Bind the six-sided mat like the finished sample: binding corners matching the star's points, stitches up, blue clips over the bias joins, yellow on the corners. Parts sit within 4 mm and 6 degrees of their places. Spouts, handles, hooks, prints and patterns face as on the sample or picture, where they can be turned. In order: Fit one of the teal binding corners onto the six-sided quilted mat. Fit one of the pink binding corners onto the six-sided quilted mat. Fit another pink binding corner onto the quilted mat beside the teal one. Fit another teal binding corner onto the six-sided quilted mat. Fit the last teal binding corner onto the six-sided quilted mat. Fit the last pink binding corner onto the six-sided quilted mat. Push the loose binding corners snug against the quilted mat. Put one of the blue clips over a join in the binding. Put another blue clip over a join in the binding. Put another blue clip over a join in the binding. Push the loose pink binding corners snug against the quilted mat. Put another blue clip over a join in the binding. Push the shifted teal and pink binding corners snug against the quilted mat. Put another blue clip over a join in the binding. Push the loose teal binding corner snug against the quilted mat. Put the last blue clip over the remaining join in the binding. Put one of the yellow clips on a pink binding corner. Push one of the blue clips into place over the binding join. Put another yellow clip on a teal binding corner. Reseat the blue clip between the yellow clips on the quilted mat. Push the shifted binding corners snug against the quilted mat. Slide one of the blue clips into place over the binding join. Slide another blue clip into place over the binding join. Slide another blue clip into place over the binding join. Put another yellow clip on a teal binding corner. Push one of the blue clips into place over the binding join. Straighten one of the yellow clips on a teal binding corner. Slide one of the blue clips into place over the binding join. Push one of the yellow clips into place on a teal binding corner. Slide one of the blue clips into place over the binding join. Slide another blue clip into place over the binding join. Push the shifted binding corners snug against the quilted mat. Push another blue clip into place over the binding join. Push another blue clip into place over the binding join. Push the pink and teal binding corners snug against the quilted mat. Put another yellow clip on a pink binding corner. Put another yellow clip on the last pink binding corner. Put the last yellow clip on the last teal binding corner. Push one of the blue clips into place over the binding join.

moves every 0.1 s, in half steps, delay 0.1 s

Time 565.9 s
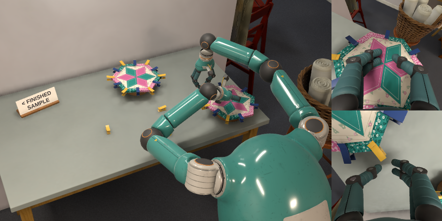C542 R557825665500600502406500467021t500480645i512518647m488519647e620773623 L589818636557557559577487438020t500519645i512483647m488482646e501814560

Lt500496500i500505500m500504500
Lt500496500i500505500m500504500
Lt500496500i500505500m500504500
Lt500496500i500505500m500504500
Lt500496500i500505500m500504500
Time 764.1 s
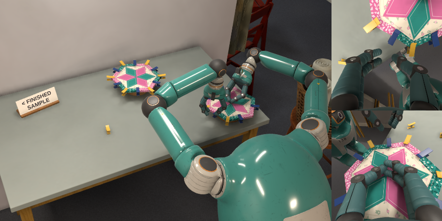C542 R586822633453556432422511562000t500491644i512502646m488499642e671786626 L564817606503600503597498475022t500520646i512481647m488481646e502775564

Lt500570485i500434490m500434490
Lt500558478i500439479m500440479
Lt500535480i500462480m500462480
Lt500516488
hold
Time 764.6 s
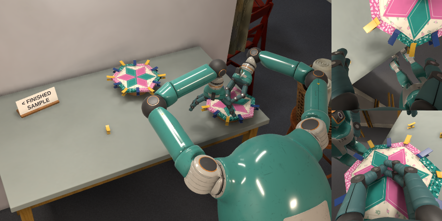C542 R586822633454556432422511562000t500491644i512502646m488499642e671786626 L564817606503600503597498475126t500595632i512403633m488403632e502775564

Lt500506494
Li500498499
L499500507500504500500t500492507i500510506m500510506
L497500511500510500500t500488510i500513508m500511507
L493498517500520500500m500506503
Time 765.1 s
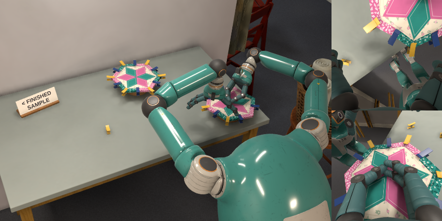C542 R586822633453556432422511562000t500491644i512502646m488499642e671786626 L564816607503600503596498473126t500599629i512402632m488404633e502775564

L487500527498532501500t500493505i500504501m500504502
L485500535499540503500t500499501i500502501m500502501
L484500538499542503500t500497502i500503502m500505503
L486500537501544502500t500499501i500501501m500502502
L487500539501544502500t500496502m500502501
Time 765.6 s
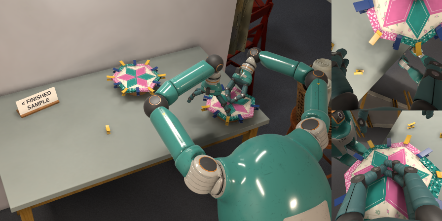C542 R586822633454556432422511562000t500491644i512502646m488499642e671786626 L561816613503600502585499447126t500590636i512411637m488410636e504776566

L489500538501544502500t500501500m500499500
L493500538499544503500t500501500
L496500539499544503500m500499500
L499500539501544502500
L499500539501544502500
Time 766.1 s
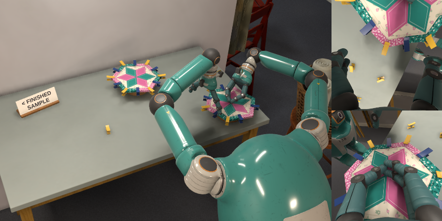C542 R586822633454556432422511562000t500491644i512502646m488499642e671786626 L558816623502600501557499418126t500590637i512412637m488411637e509776568

L500500538501544502500
L502500538501544502500
L506500536501544502500
L509500534501544502500
L512500535501544502500
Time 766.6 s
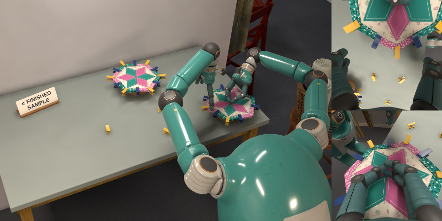C542 R586822633454556432422511562000t500491644i512502646m488499642e671786626 L559815633501600501515500401126t500590637i512412637m488411637e520775572

L514500534501542502500
L516500530501540502500
L523502522501532502500
L536506508501518502500
L535512502500508500500
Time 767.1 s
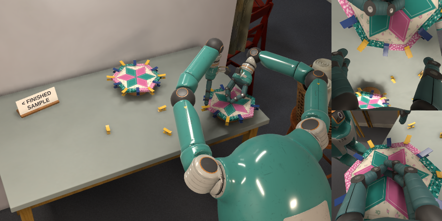C542 R586822633454556432422511562000t500491644i512502646m488499642e671786626 L564815639500600501481501402126t500590637i512412637m488411637e531774575

L521520500e506502503
Rm500506504 L505520502
hold
hold
hold
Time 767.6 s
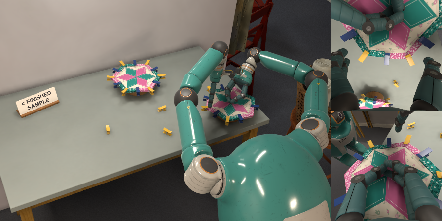C542 R586822633454556432422511562000t500491644i512502646m488499642e671786626 L568818639500600501479501402126t500590637i512412637m488411637e531774575

L502518504
Rt500500499 L502532504
Rt500500499 L502534504
Rt500500499 L502528504
Rt500500501 L502524504
